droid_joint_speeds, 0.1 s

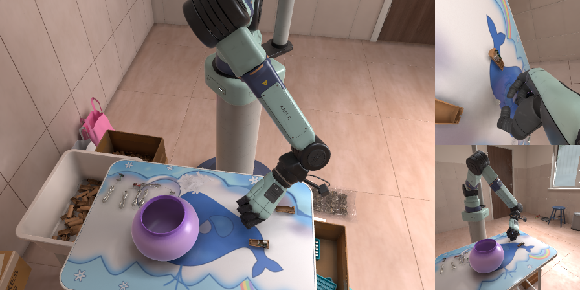R joints -42 66 39 102 -104 79 101, 304 399 23, 30 -51 -81, 87 49 1, 7, tips 18 31 106, 18 62 108, 6 44 74, -10 40 65, -21 39 59. Camera 649 739 802, -40 -54 -74, -81 59 1

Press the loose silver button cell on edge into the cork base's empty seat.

[0.26, -0.03, 0.19, 0.06, 0.23, -0.06, 1.14, 0.94, 0.000, 0.000, 0.000, 0.000, -0.017, -0.001, 0.000, 0.000, 0.011, 0.000, 0.000, 0.000, 0.006, 0.011, -0.005]
